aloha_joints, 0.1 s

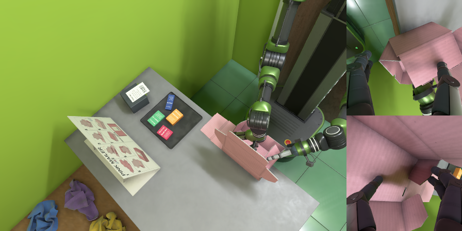R joints -26 22 80 11 -95 81, 600 -19 47, 39 -34 -85, 45 -74 50, 100, tips 0 -56 145, 12 63 145, -12 59 147. L joints 8 -9 114 48 -53 149, 524 149 95, 31 -44 -84, 87 -23 44, 126, tips 0 81 143, 12 -75 146, -12 -76 146. Torso joints 654. Base. Camera 1033 159 1304, -23 -38 -90, -71 70 -12
[0.135, -0.158, 1.988, 0.835, -0.923, 2.605, 1.00, 0.000, 0.081, 0.143, 0.012, -0.075, 0.146, -0.012, -0.076, 0.146, -0.449, 0.380, 1.388, 0.188, -1.664, 1.407, 0.79, 0.000, -0.056, 0.145, 0.012, 0.063, 0.145, -0.012, 0.059, 0.147, 0.654, 0.000, 0.000, 0.000]

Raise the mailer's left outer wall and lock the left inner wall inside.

[0.053, -0.179, 1.982, 0.731, -0.814, 2.746, 1.00, 0.000, 0.069, 0.148, 0.012, -0.072, 0.147, -0.012, -0.071, 0.147, -0.451, 0.378, 1.348, 0.158, -1.630, 1.403, 0.79, 0.000, -0.059, 0.146, 0.012, 0.056, 0.147, -0.012, 0.058, 0.147, 0.653, 0.000, 0.000, 0.000]
